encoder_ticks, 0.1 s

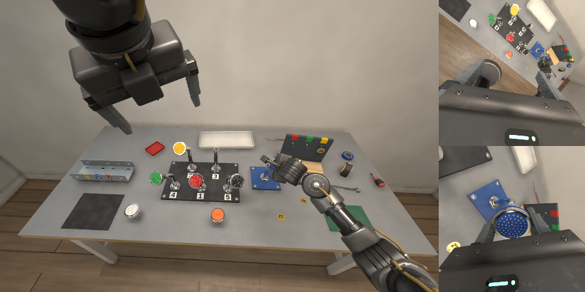R joints 27 23 -33 94 -20 -65 -21, 656 -222 208, 71 0 -71, 69 -20 69, 64. L joints 157 19 -101 127 -66 36 -130, 377 111 670, 38 0 -93, 44 -88 18, 110. Torso joints 938. Base. Head 3 45. Camera 132 3 837, 71 3 -70, 5 -100 0
2358,2310,1670,3115,1818,1312,1807,64,3835,2268,904,3496,1295,2460,574,110,938,0,0,2048,2079,2555

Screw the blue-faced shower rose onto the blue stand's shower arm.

2301,2224,1782,3116,1927,1290,1959,60,3834,2269,904,3497,1295,2459,573,110,939,0,0,2048,2079,2555
